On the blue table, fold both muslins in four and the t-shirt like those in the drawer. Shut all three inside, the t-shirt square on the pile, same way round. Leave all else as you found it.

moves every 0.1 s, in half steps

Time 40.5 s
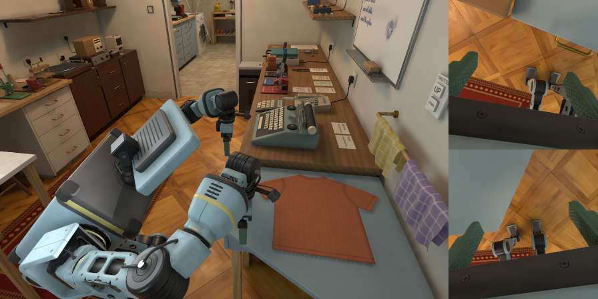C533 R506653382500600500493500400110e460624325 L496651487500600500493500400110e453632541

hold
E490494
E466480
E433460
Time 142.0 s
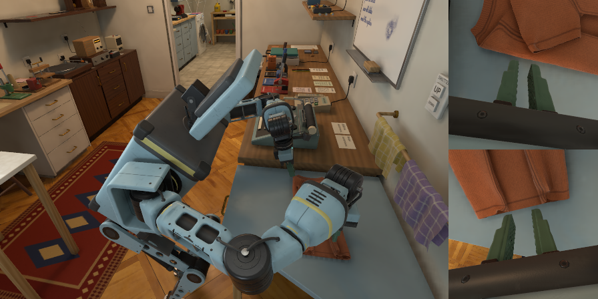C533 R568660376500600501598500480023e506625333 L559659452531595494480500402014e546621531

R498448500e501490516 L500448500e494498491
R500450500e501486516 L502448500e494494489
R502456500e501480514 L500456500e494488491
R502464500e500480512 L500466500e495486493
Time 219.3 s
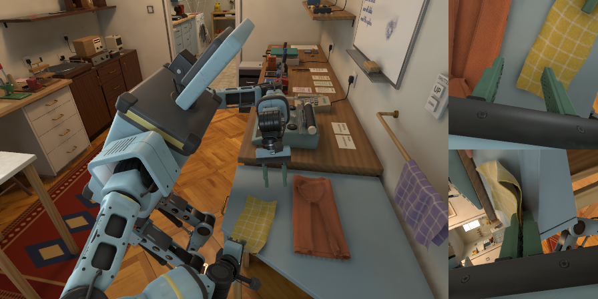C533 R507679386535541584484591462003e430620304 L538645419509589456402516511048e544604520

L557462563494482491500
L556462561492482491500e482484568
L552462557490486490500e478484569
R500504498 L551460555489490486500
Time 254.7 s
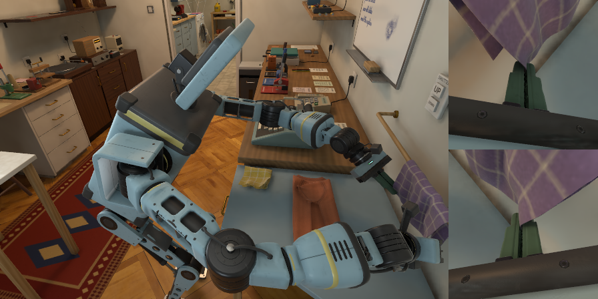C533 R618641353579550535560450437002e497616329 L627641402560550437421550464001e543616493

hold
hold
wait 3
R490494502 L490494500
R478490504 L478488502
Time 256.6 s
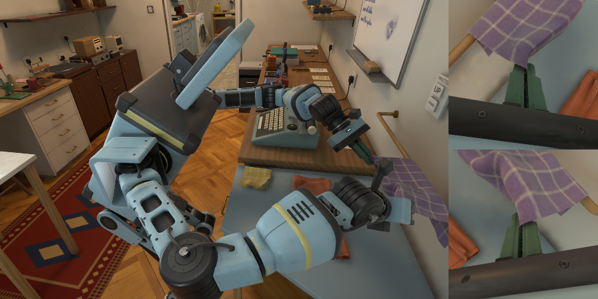C533 R594615357574557536564457436002e481601315 L603615407555556438417543465001e545602510

R477450506502500512500 L477448506502500512500
R477448506502500512500 L477448508502500512500
R477448506502500512500 L477448506502500512500
R476448504502500512500 L477448506502500512500
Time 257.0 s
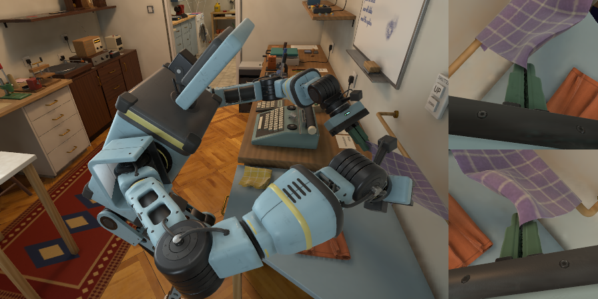C533 R589603359569563537568464436002e481594316 L598603409550562439413536466001e544594510

R475450507503500514500 L475450507503502514500
R471450509503500516500 L473450509503502516500
R469448510503502516500 L474448511503502516500
R467446510503502516500e500460512 L472446511505502515500
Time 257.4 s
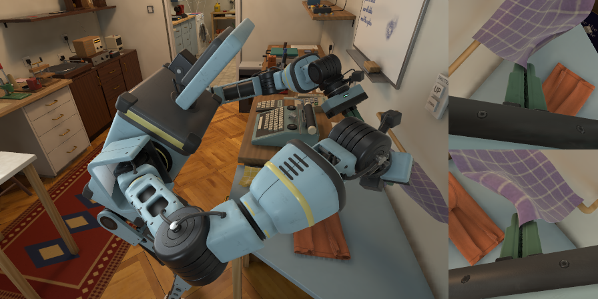C533 R582592360562569538571473434002e482588318 L592592411542568440409527468001e543587508

R464446513503502516500 L470446512505504517500
R462450513503502518500 L470450512503504518500e488462490
R460462514503502518500 L470462514503504516500
R460474516503502518500 L466474515503504518500
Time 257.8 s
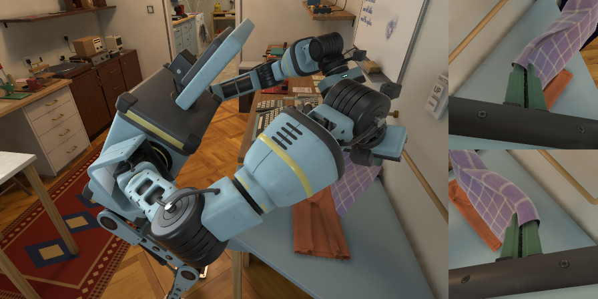C533 R574581363553575539572484433002e482580321 L585581414531575441406516471001e540579506

R456488516503504518500 L464488515506504519500
R452500517506504519500 L462500515506506519500
R448508518506506519500 L460508516506506519500
R445512521506506519500e479496488 L459512518506506519500
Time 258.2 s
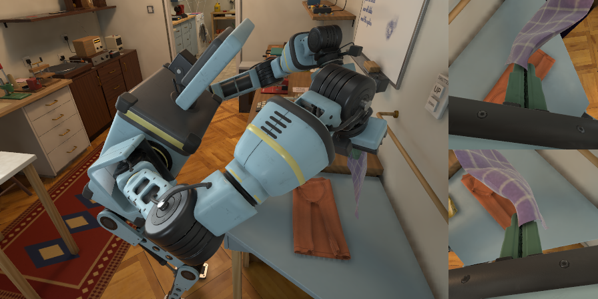C533 R563581367543581540571497430002e480578320 L577580417517581444403504475001e540578506

R443516521506506519500e479496488 L455516519506508519500
R441518521506506521500e479502488 L455518519506508519500
R441518521506506521500e481506487 L455520519506508521500
R441518523506506519500e481504487 L455518519506508521500
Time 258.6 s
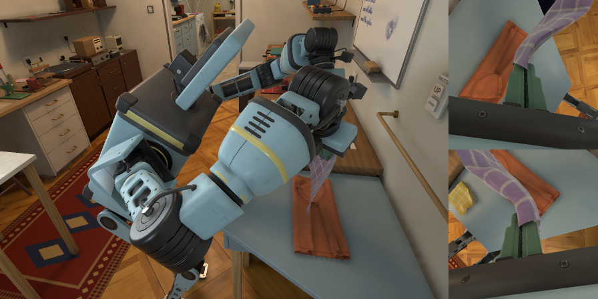C533 R550584372533585542567510427002e475579317 L566584421502585447402490481001e541581509

R443520523506506519500e481506487 L457518520508506519500
R445522523506506519500e484508489 L459520518508506519500
R447522522508504519500e482506489 L459524518507508517500
R451524519507504517500e481510487 L461526518507506515500
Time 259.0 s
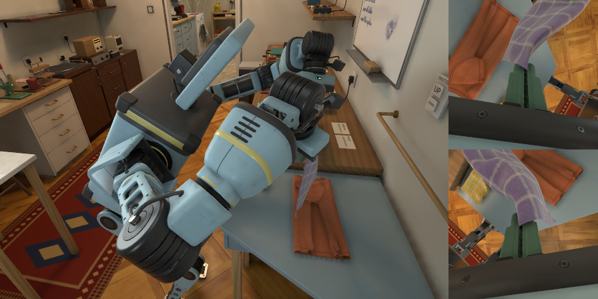C533 R538589377523587545561523424002e470580314 L557589426488587452404478485001e542584512

R451526519507504515500e486514488 L463526517507506517500
R451530521507504517500e484512489 L461528518507506517500
R451532521507504517500 L463532517507506517500
R451532521507504517500 L463532517507506517500
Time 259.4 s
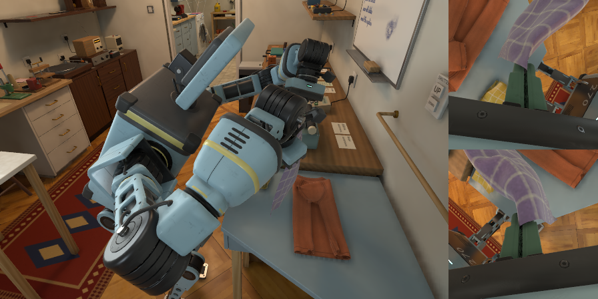C533 R527595382514586548555534424002e466583311 L549595430475587457406467487001e543589515

R451532521507504517500 L463532517507506515500e503518514
R453532521505504515500 L463532517507506515500
R453530519505504515500 L461530518507506517500
R453530519507504515500e480512490 L459530518507506515500
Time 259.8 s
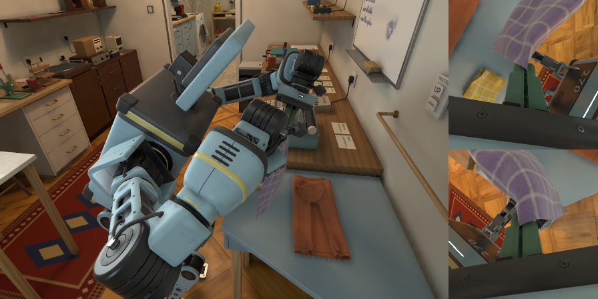C533 R516602387506585552548543424002e463587309 L540602434463585463411457489001e543594518

R451532519507504513500e475512488 L458532516507506513500
R451530521506502511500e476510490 L460530516504504511500
R453530519504502511500 L461530518504504509500
R453530519504502509500 L459530518506504509500
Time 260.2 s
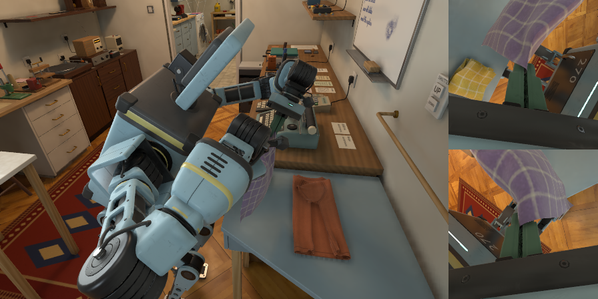C533 R506609391499583555541551424002e457589307 L531609437455583468414450490001e544599522

R453530519506502509500 L458530516506504509500
R452528517506502509500 L458530516506502509500
R454528517504502509500 L458528516504502509500
R461526518504502509500 L462526513504504509500
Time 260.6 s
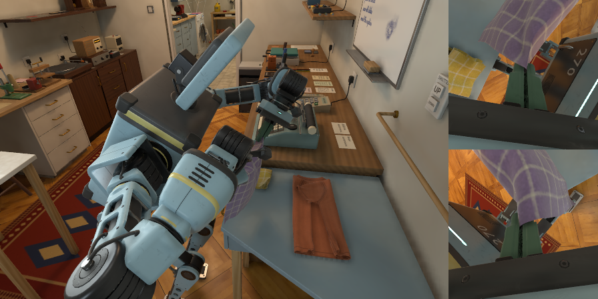C533 R495616395495581558537556426002e452593305 L522616441449581472417445490001e543604525

R468520514 L472520511503504507500
R477514508503500504500 L479514508503502506500
R489508504 L489508504
R496502501500500502500 L496502501
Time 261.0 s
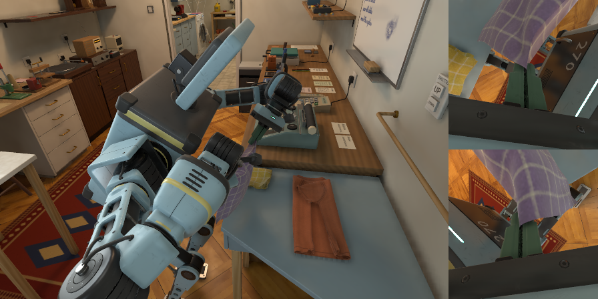C533 R490619398493580560534558426002e450595304 L517619443445580475419442490001e543607527

L500500500
hold
hold
hold
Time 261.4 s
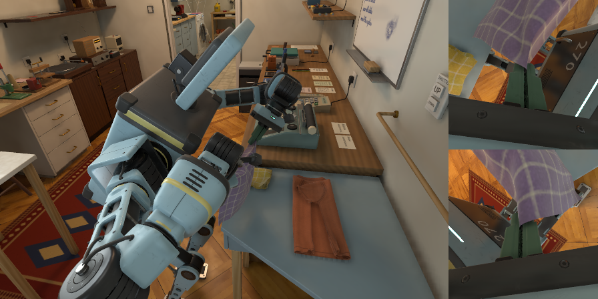C533 R490619398492580560534559426002e450595304 L517619443445580475419442490001e543607527

hold
hold
hold
hold
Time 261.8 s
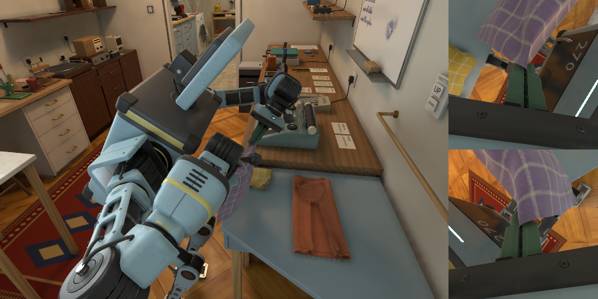C533 R490619398492580560534559426002e450595304 L517619443445580475419442490001e543607527

hold
hold
R500508500 L500508500
R500518500 L500518500
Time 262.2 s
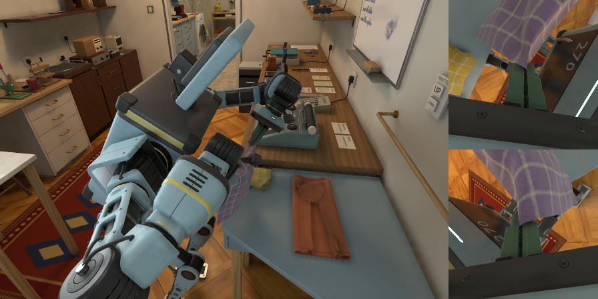C533 R490620398492580560534558426002e450595304 L517620443445580475419442490001e543607527

R502526500 L502526500500500498500e498508511
R502530500500500498500 L502530500
R502534498 L502532500
R502536498500500498500 L502536498498500498500
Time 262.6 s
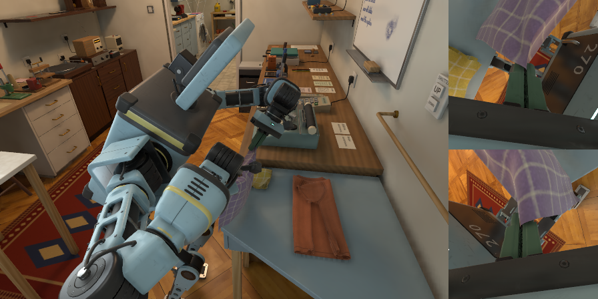C533 R490627398493580560535558426002e449597304 L517626443446580475419442490001e543610528

R506534497498500498500 L506534497497500496500
R511530494497502496500e493504497 L509532494497500496500
R516528489497502494500e491502498 L517530491497500496500
R522528486497502494500 L524528485497500494500
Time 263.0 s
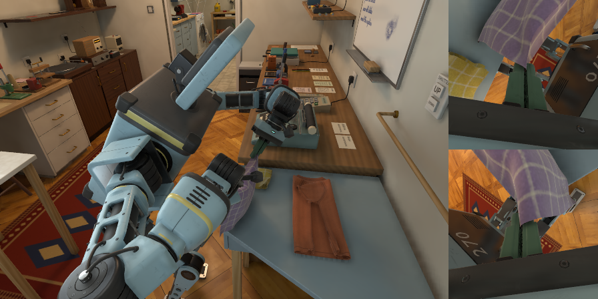C533 R493634396495581558535556425002e448599303 L519634441448581473418444492001e542614529

R526528485497502494500 L526528485497500494500
R525526483497502494500 L526528485497500494500
R525526483497502494500 L526526485497498494500
R524526485497502494500 L526524485497500494500
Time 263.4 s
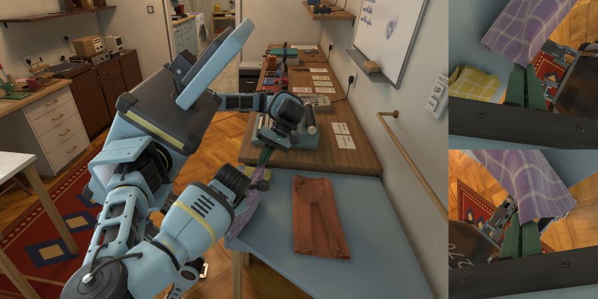C533 R498640392499582557537553423002e448601303 L525640438451582471415447493001e542617527

R526524485497502494500 L526524487497500494500
R526524485497502494500 L526526485497500494500
R526524485497502494500 L526526485497500494500
R524524485497502496500 L524524485
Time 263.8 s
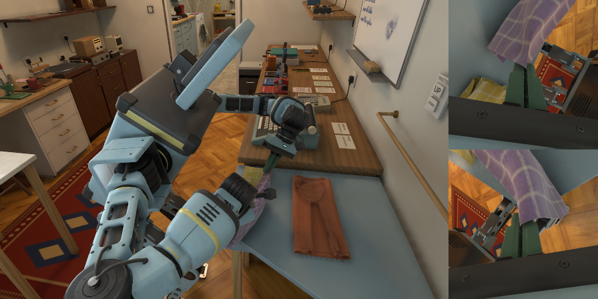C533 R504645389503584555538550422002e449603303 L531645434454584469413450494001e542620524

R524526485497502496500 L524524485497500496500
R524526485497502496500 L524526485497500494500e500502492
R524526485499502496500 L524526487
R524526485499502494500 L524526487499498496500
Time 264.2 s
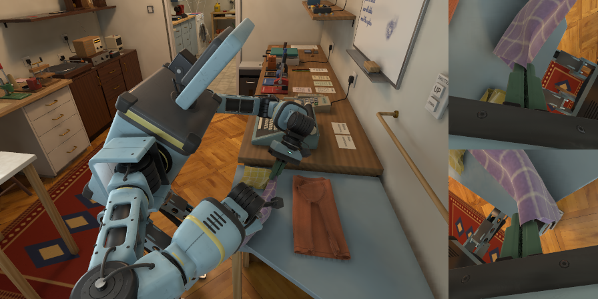C533 R509651386506584554538548421002e450604303 L536651431456584468412453495001e543621522

R524526485497502496500 L524528485497500496500
R524524485497502496500 L524526485497500496500
R522524486497502496500 L522526488499500496500
R518522488497502496500 L518522488499500496500
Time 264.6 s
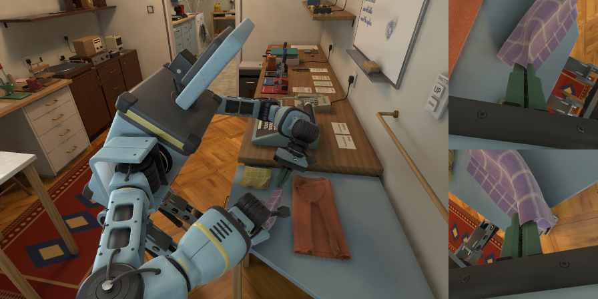C533 R514657383509585552538545420002e451606304 L541657428459585467411455495001e542623519

R515518491 L515518491497500496500
R511514494500502498500 L511512494
L507506497
R502502498
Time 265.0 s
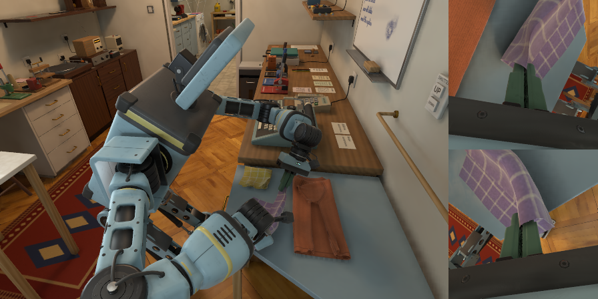C533 R517660381511585552538544419002e451606304 L544660427460585466410456496001e542625518

hold
R500500500
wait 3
R499502494 L495504497500498500500
R497506486500498502500 L491506494500498502500
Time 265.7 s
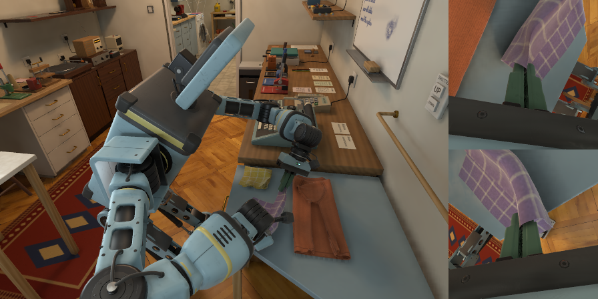C533 R517660381511585551538544419002e451607304 L544660426460585466410456495001e542625518

R496512480501496504500 L484510493503496504500
R496514480503496504500 L482514493503496504500
R494516489503496504500 L479516498
R489516498 L478516502500498502500
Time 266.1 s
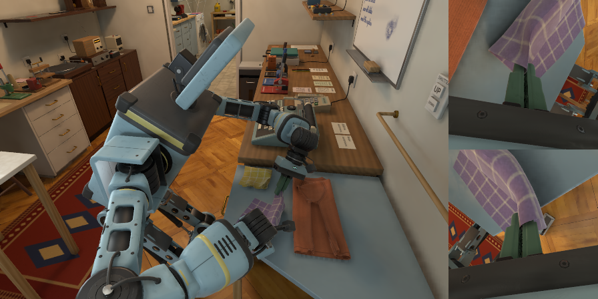C533 R516663377507584553539547421002e449608303 L540663425459585466411454493001e542627517

R485518507 L479518510
R478518512 L480518514
R474516515 L478518514
R476516515e494498499 L478516514
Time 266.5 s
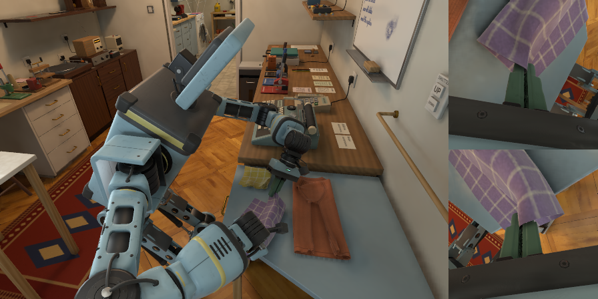C533 R511667380507584553540547421002e447609303 L535667427459584466412454492001e541630521

R476516513 L478516514e497502519
R478514512 L478516514e496502521
R478516512 L478514514
R478516514 L478514514
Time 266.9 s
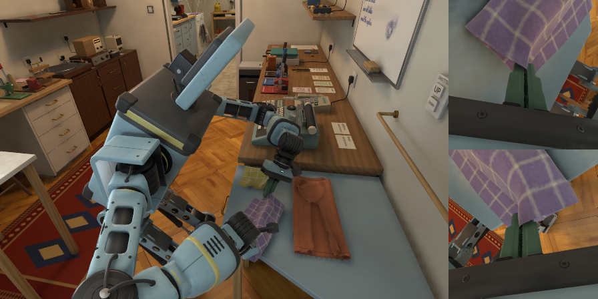C533 R506671383507584553539547421002e446609303 L530670431459584466412454492001e540631525

R478516512 L480514514
R478516512 L480514514
R480516512 L480514512
R481514510 L480512512
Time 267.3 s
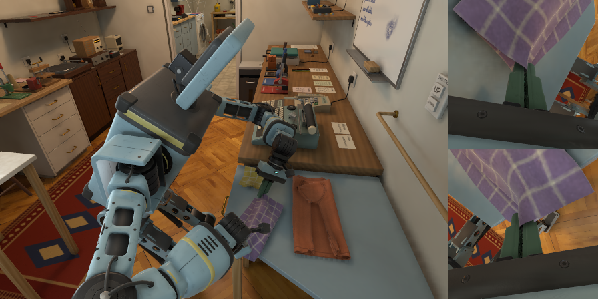C533 R502674386507584553540546421002e445610303 L526674433459584466412454492001e538633528

R485510507 L485508509
R489508506 L491506506
R494504503 L494504503
R498502500
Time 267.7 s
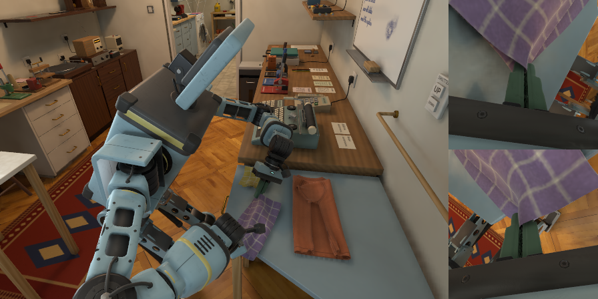C533 R499676387507584553539547421002e444611303 L523675435459584466412454492001e537634530

hold
hold
hold
R496502503 L504500501
R493504503 L507500503
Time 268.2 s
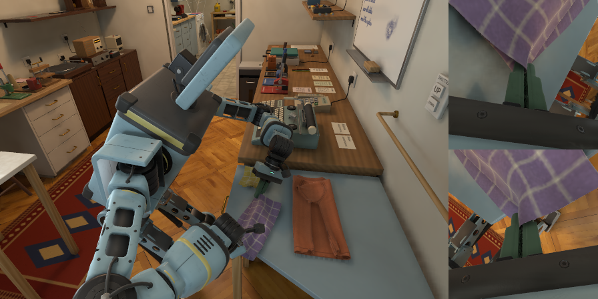C533 R499677387507584553539546421002e444611303 L524675435459584466412454492001e537634530

hold
hold
R498500500
hold
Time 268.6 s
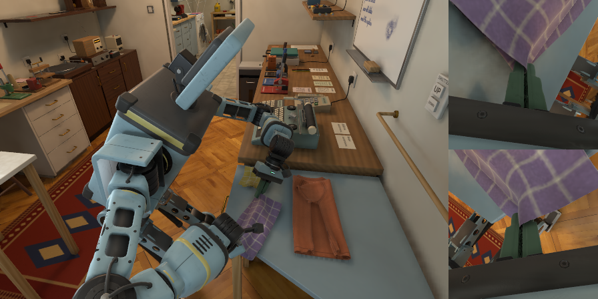C533 R498677388507584553539547421002e444611303 L524675435459584466412453492001e537634530

hold
R500502500500500500511 L500500500500500500511
hold
hold
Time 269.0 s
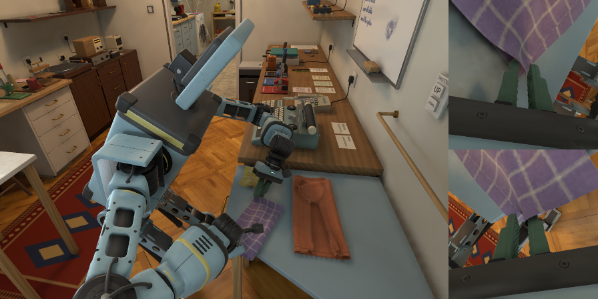C533 R498677388507584553539547421013e444611303 L524675435459584466412453492012e537634530

L500500500
hold
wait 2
R494498491 L503500507
R488496482 L509498515
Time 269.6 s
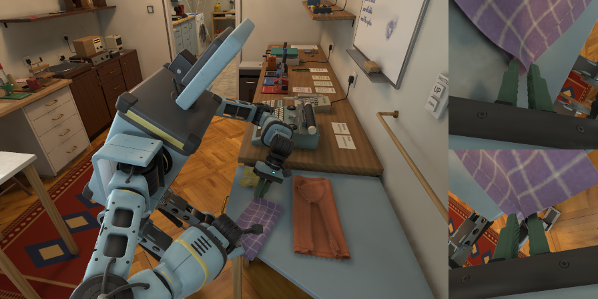C533 R497677386507584553539547421013e443611303 L525675436459584466412454492012e537634531

R485496476 L512494522
R484494470 L515488524
R490490467 L514478522
R496488466500500500507 L512466518
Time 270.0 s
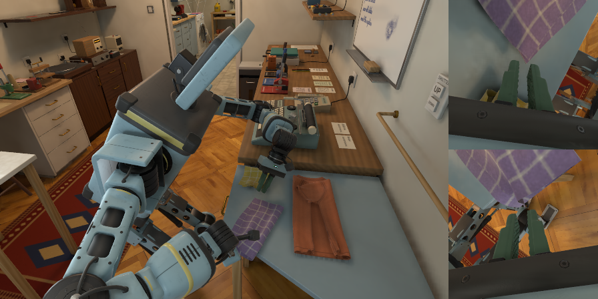C533 R495675380507584553539547421013e434610303 L527671441459584466412453492012e536632535

R498490470 L509458517
R497492474500500502500 L511456516
R500494480507506505500 L514460518499498496500
R503496485513514506509 L515464517499494494500e499472525
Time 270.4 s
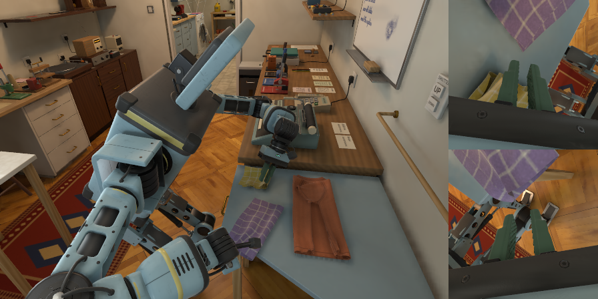C533 R495673374507582556536551421027e428609303 L530662445461585465411455491012e537628538

R502498487518518507500 L518466519499494492500
R502498487518518507500 L520466519497494493509
R502498489518516507500 L522466518497494493500
R504498491518516507508 L522466520497494493500
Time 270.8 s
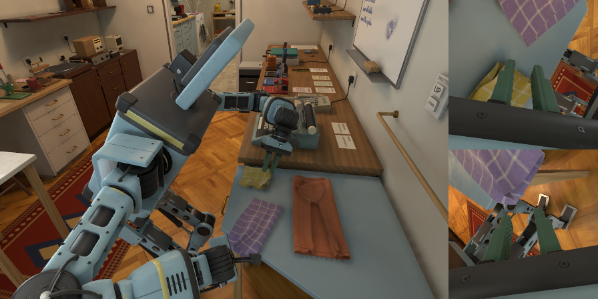C533 R495672372511574566523563425036e423608304 L535654449468586461409461488021e536623544

R506500491518518507500 L524468520497494493500
R506500491518518507500 L526470521497494493500
R506500491518516507500 L526470521497494493500
R508500490517516505509 L528470521497494493509
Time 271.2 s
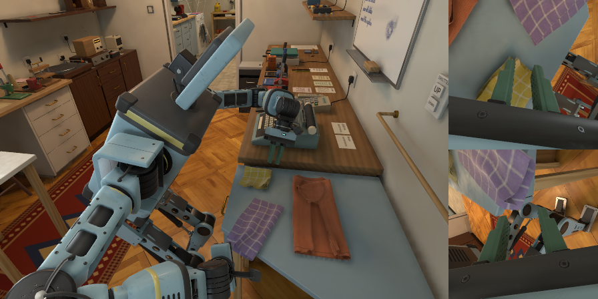C533 R497672370517565574510573433044e420608304 L540647454475587457408465484022e534619549

R509500492518518507500 L531470523496494491500
R509500492520518506500 L531472525498494490500
R511502494518516507500 L531474525499494492500
R511504494518516507508 L535474524497494493500
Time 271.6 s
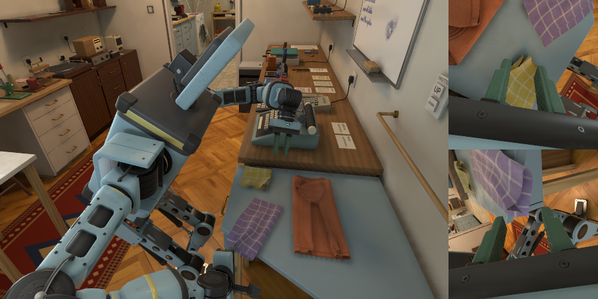C533 R499673368524556579498582443053e419608304 L547641459483587454406471480030e532616553

R511504496518516507500 L537476524497494493500
R513504495517518505500 L537476526497494493508
R514504497517516505500 L535478526497494493500
R510504498515514505506 L533482522497494493509e489486518
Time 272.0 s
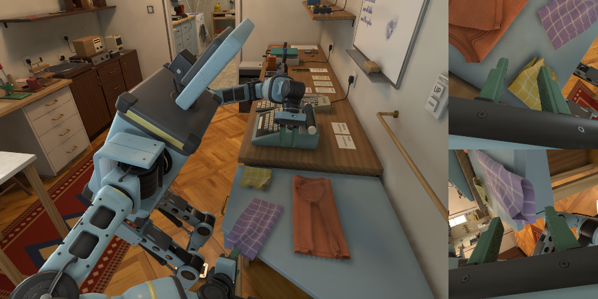C533 R502673367532546583488589456060e419609304 L555636465490587451406476477040e530614557

R508506499511512506500 L528486517499494494500
R506504499509508504500 L521490514499496496500
R504502501504504501500
R502500500
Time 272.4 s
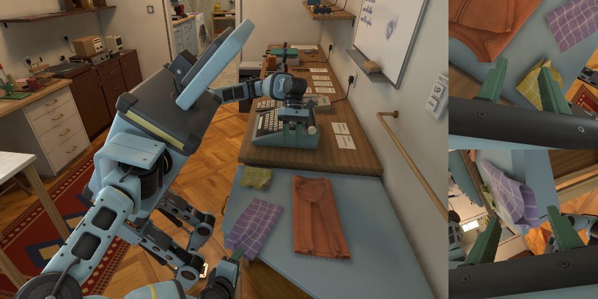C533 R503674367535542583483591461060e420610304 L559634467493586450406478475040e529612559

L500500500
L500500500
R500502502
R501504504
R500508508500502500500
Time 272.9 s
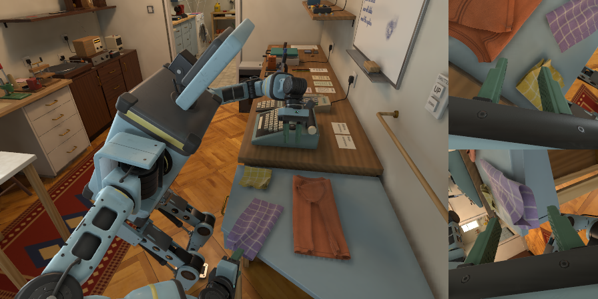C533 R503675368536542583483591461060e421610304 L559634467493586450406478475040e529612559

R498514513
R499516516500502500507
R502516520498502500500
R502516522498502500500
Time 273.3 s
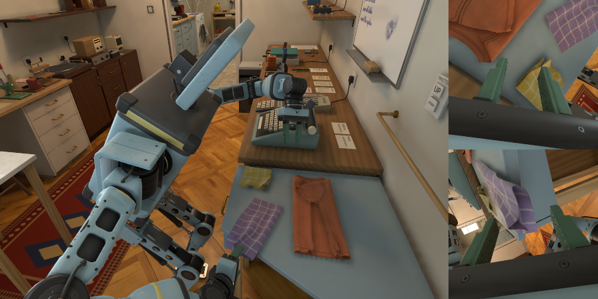C533 R503678372537543582483590461067e423610304 L559634467493586450406478475040e529612559

R502514522
R502510522500502500500
R502504522
R504502524498502502500
